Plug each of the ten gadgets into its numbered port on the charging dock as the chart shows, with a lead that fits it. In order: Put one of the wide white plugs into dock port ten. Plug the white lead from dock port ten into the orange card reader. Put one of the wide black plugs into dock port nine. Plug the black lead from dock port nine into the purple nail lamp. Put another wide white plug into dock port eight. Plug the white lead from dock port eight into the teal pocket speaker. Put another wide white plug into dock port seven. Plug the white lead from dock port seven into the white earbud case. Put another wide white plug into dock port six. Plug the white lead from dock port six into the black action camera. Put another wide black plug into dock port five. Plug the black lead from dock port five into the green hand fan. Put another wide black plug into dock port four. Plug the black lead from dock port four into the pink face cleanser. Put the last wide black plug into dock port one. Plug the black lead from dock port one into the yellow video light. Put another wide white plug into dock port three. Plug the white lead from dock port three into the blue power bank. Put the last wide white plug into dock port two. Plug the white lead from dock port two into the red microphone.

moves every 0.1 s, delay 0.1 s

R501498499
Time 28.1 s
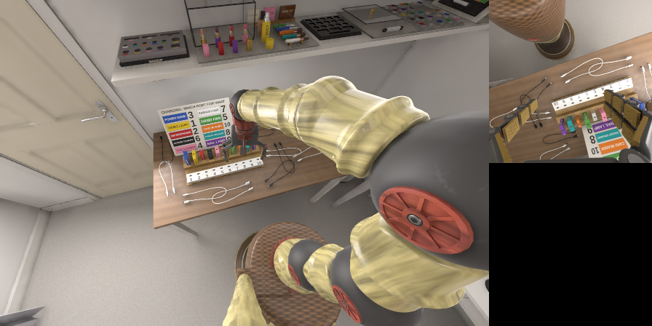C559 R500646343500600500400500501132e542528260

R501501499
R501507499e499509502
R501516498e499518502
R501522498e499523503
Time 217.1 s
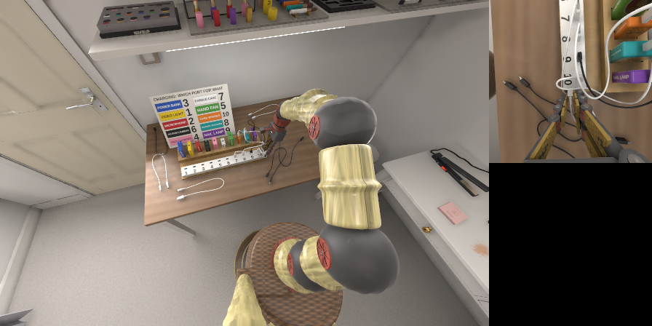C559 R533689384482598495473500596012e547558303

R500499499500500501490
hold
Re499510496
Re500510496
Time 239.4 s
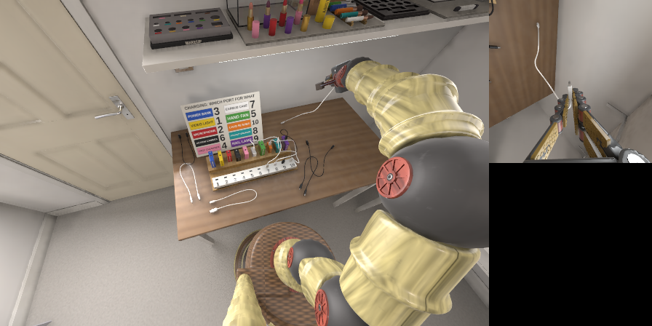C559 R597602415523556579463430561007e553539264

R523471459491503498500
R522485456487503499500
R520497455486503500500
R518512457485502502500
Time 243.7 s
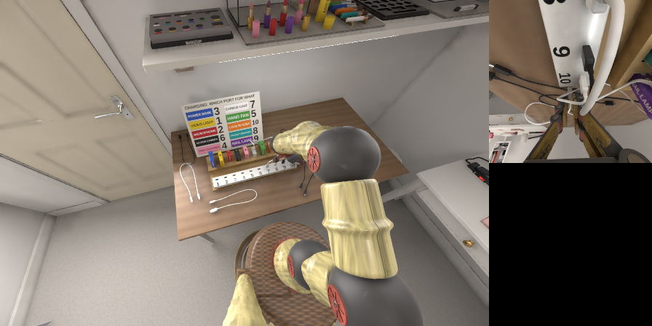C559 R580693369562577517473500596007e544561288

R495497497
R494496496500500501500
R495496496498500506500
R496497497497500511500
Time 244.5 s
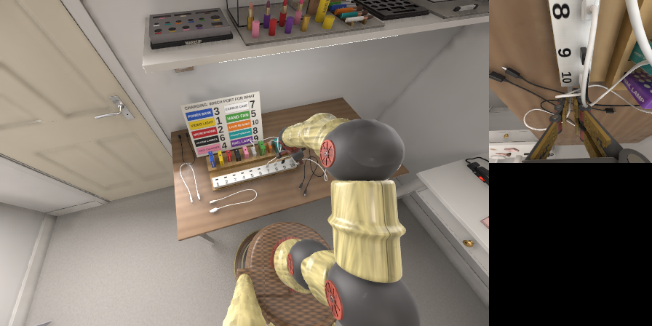C559 R578691368543590512473500596009e547555286

R501498499495501518500
R501497499495501518500
R501497499495500518500
R501497499495500518500
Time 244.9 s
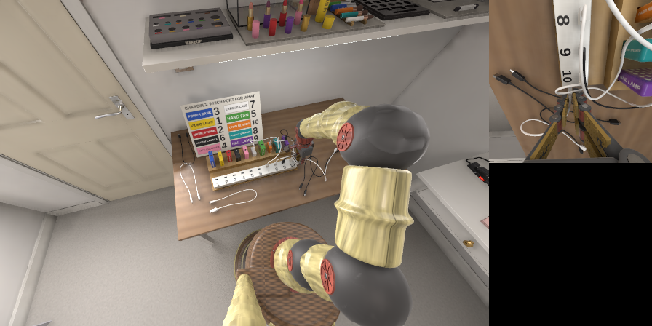C559 R578691368518598504474501596009e554550289

R500497499495500519500
R500497499495500519500
R500498499495500519500
R500498499495500518500
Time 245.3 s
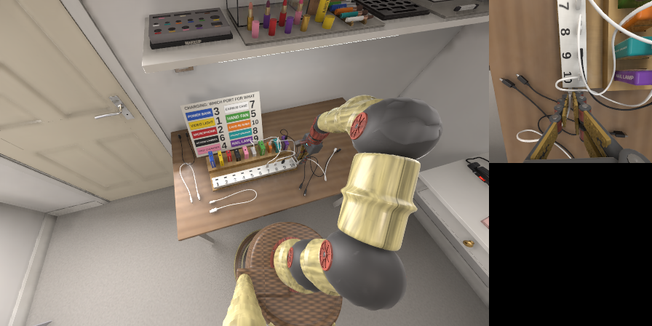C559 R578690368491600497473500596009e561551294

R499498499496500515500
R499498499497500510500
R498498498499500505500
R498498498500500502500
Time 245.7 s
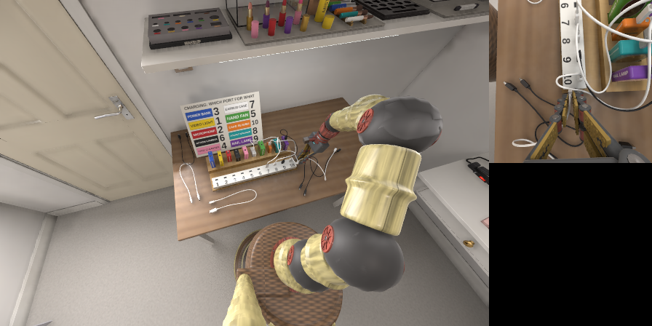C559 R578690368473596492473500596009e568555299

hold
R499499499500500500490
R499499499
Re499511498
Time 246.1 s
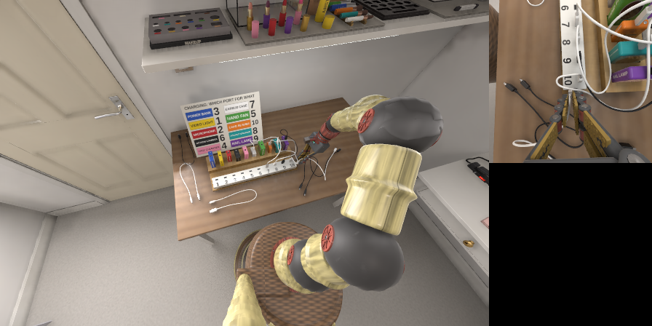C559 R578690368472596492473500596008e569555299

hold
hold
hold
hold
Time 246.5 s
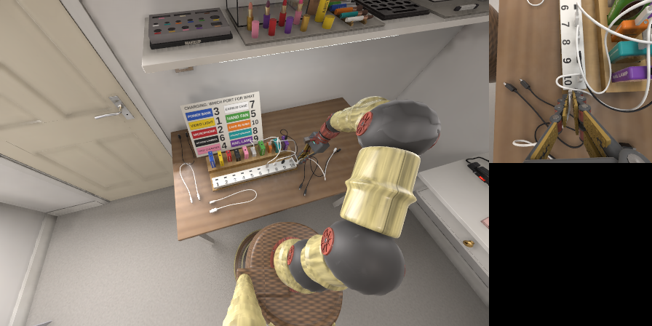C559 R578690368472596492473500596008e568556298

hold
R500498499
R502497500
R505495500
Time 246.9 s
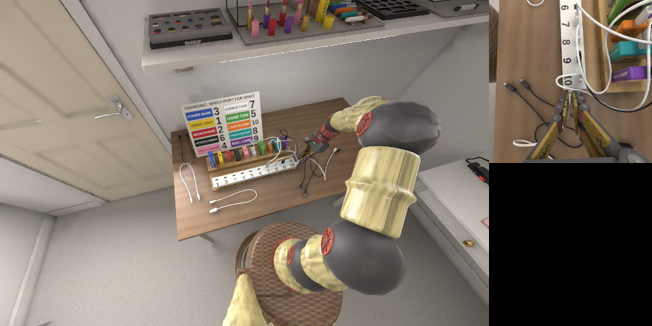C559 R578690368472596492473500596007e568556298

R507491501
R507488501
R505488501
R503490501
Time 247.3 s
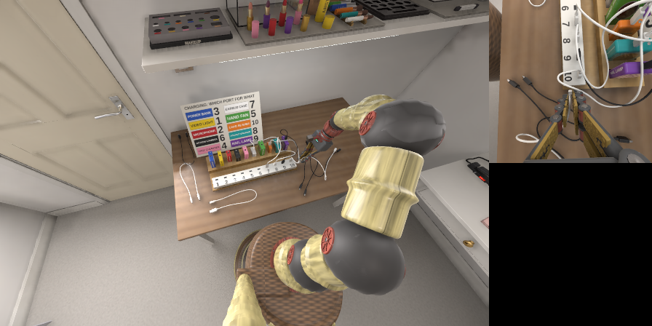C559 R581687368472596492473500596007e569555298

R501494500
R500497499
Re499508501
hold
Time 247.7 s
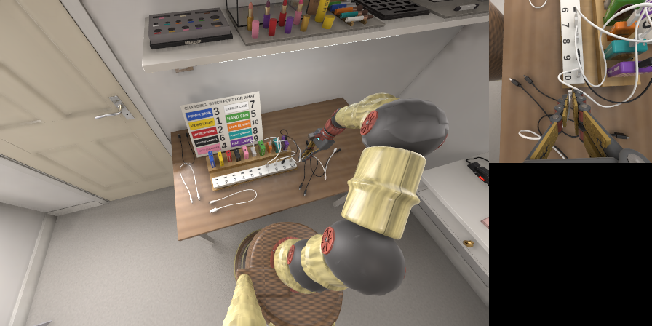C559 R582685369472596492473500596007e569554297

R500498499500500500500
hold
R499497499
R499490499
R498480499
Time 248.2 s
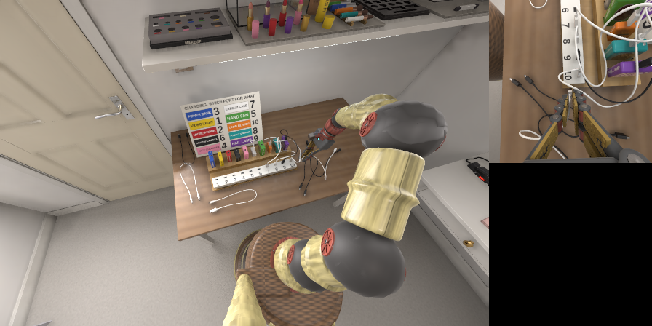C559 R582685369472596492473500596007e569555297

R496464499
R492452498500500499500
R485447497
R475450495500500498500
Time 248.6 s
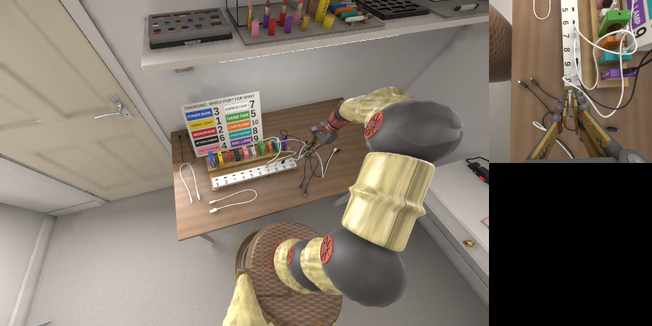C559 R580672368472596493473500596007e566549291

R464458493500500497500
R454469492500501497500
R447483490501501497500
R443492490501500497500
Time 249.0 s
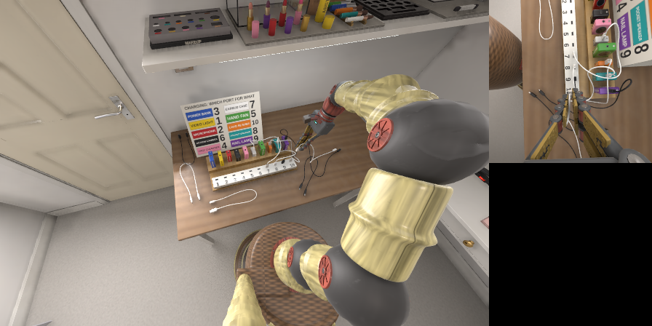C559 R566654366477597494474500597007e557541280

R441500489501500497500
R443506489501501497500
R447515489501501498500
R453522490501500498500
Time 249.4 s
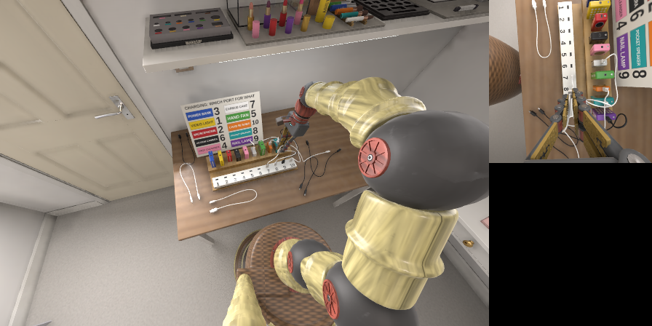C559 R542654362483598495475501597007e549539272

R465530492501500499500
R477533495501500499500
R489532496
R497525498
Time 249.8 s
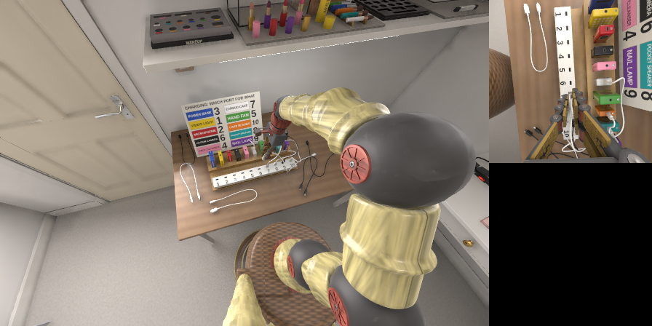C559 R526666359487599496475501597007e545541275

R500519498
R501513499
R501507499
R501503499
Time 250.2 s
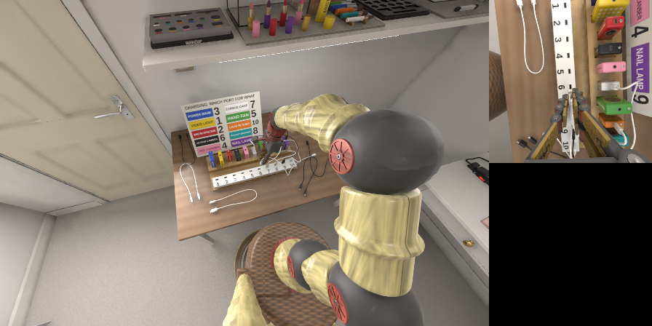C559 R525675359486599496475500597007e544543279

R501501499
Re500506498
hold
hold
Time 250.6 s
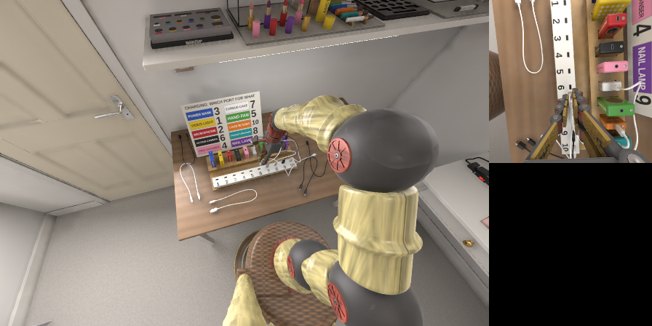C559 R525677359486599496475500597007e544544279

hold
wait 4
R499502498
R496506497
R495510497
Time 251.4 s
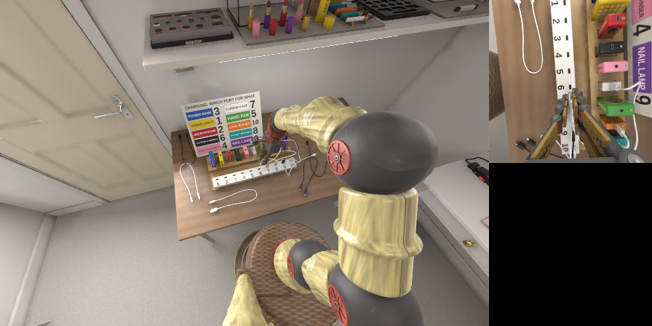C559 R525677359486599496475500597007e544544279

R496511498
R498510498
R499509498
R500506499
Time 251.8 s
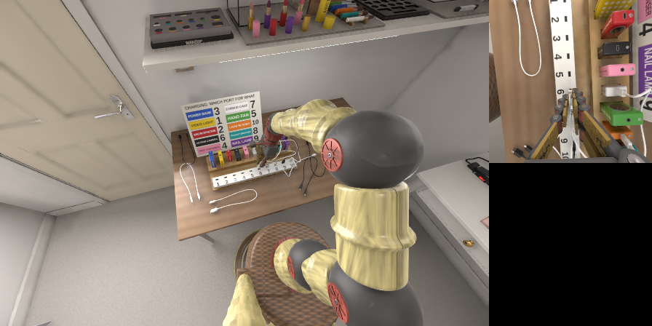C559 R523682358487599496475501597007e543546281

R501504499
R502502499
R502502499
hold
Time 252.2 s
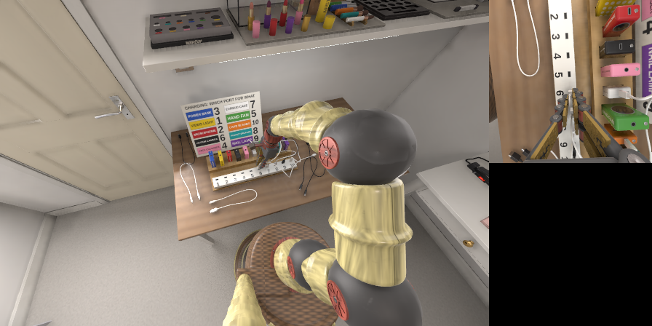C559 R523685358486599496475500597007e543547283

hold
hold
R501501499
R501502499
R501504499
